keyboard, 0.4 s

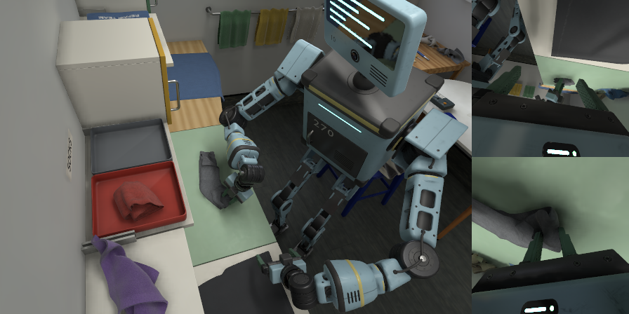R 65 988 638, -34 94 8, 68 30 -67, 32. L 227 933 381, -17 67 73, -98 0 -22, 110. Base. Camera 1012, 7 75 66, 100 -10 0

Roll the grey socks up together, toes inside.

R> d2 f2 s3 x17
